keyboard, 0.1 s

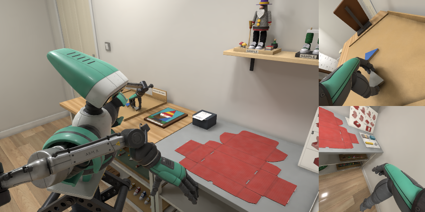R 23 499 514, 0 100 0, 100 0 -8, 96, tips 15 -12 123, 21 106 124, 4 106 125, -13 107 122, -28 104 102. L -202 696 1629, -2 100 0, 77 2 -64, 45, tips 14 -16 124, 25 -76 125, 6 -77 126, -10 -40 66, -21 -39 59. Base. Camera 725, -1 39 92, 100 3 0

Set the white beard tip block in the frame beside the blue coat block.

L> x14 thumb 0 -5 -1 index 0 2 0 middle 0 2 -1 little 0 0 -1
